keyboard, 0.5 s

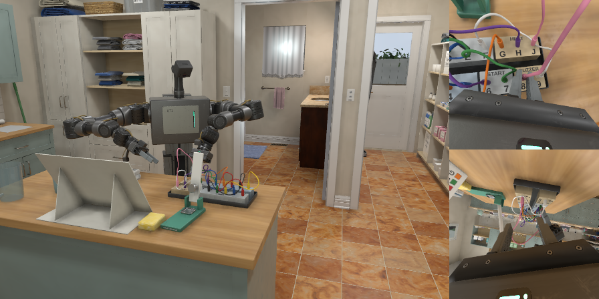R -343 481 1652, 79 47 -39, 23 37 90, 50. L -153 546 1649, -37 80 -48, -78 1 63, 11. Base. Camera 631, 0 25 97, 100 0 0

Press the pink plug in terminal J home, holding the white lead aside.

R> f1 L> a1 f6 s1 x11
